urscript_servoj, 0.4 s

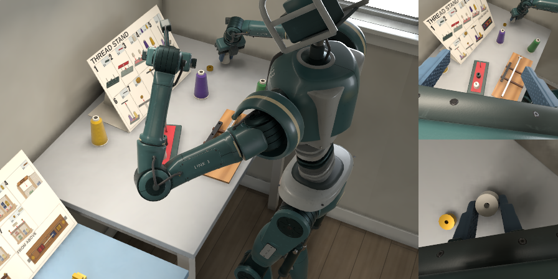R joints 47 49 -53 70 -134 68 52, 572 -445 36, 32 -23 -92, -55 -84 2, 32. L joints 63 55 -6 127 -77 93 3, 370 191 486, 47 -67 -57, -86 -49 -14, 110. Torso joints 480. Base. Camera -412 1210 1404, 39 -61 -69, -84 -55 1
servoj([0.8133, 0.8565, -0.9300, 1.2293, -2.3453, 1.1895, 0.9085]) # right
rq_move(180) # right
servoj([1.0922, 0.9515, -0.1111, 2.2136, -1.3400, 1.6290, 0.0445]) # left
rq_move(0) # left
set_torso([0.480])
set_base([0.000, 0.000, 0.0000])

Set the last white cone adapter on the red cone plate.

servoj([0.8875, 0.9117, -0.9059, 1.4145, -2.3041, 1.3608, 0.9245]) # right
rq_move(255) # right
servoj([1.0914, 0.9519, -0.1103, 2.2136, -1.3397, 1.6290, 0.0439]) # left
